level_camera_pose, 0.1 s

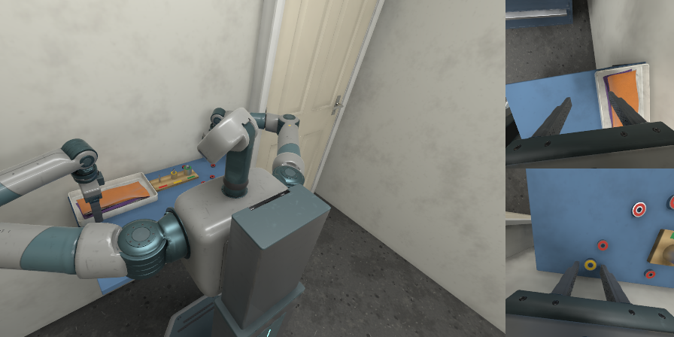R -119 790 1203, -11 99 13, -78 0 -63, 51. L -462 709 655, -11 99 13, -62 -17 76, 90. Base. Camera 1620, 8 57 82, 99 -14 0
R470698551489599513422500437051 L384677414489599513438483576090 B500500500

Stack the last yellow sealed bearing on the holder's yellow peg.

R470699551489598513422500437051
